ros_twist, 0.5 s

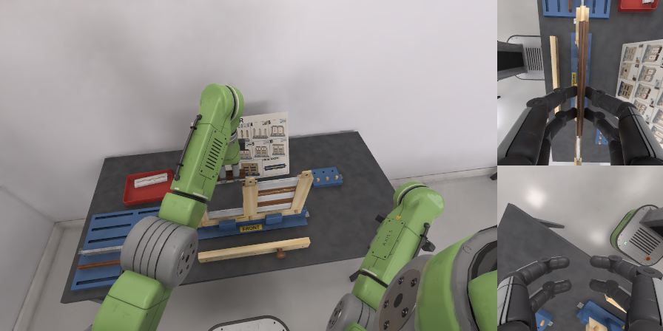R 300 -463 918, -5 -11 -99, -58 82 -6, 25, tips 18 -20 131, 18 20 131, -18 20 130, -18 -20 131. L 524 -16 1078, 0 1 -100, 100 0 0, 4, tips 18 11 146, 18 -9 147, -18 -10 146, -18 10 146. Base. Head -9 52. Camera 108 -13 1639, 61 -9 -78, -15 -99 0

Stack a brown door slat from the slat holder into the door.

right_twist: {linear: {x: 0.000, y: 0.000, z: 0.000}, angular: {x: 0.00, y: 0.00, z: 0.00}}
right_gripper: {position: 0.025}
right_thumb: {thumb_x: 0.000, thumb_y: 0.000, thumb_z: 0.000}
right_index: {index_x: 0.000, index_y: 0.000, index_z: 0.000}
right_middle: {middle_x: 0.000, middle_y: 0.000, middle_z: 0.000}
right_ring: {ring_x: 0.000, ring_y: 0.000, ring_z: 0.000}
left_twist: {linear: {x: -0.001, y: 0.002, z: -0.061}, angular: {x: 0.01, y: -0.01, z: 0.01}}
left_gripper: {position: 0.000}
left_thumb: {thumb_x: 0.000, thumb_y: 0.000, thumb_z: 0.000}
left_index: {index_x: 0.000, index_y: 0.000, index_z: 0.000}
left_middle: {middle_x: 0.000, middle_y: 0.000, middle_z: 0.000}
left_ring: {ring_x: 0.000, ring_y: 0.000, ring_z: 0.000}
cmd_vel: {linear: {x: 0.000, y: 0.000}, angular: {z: 0.000}}
head: {pan: 0.00, tilt: 0.00}
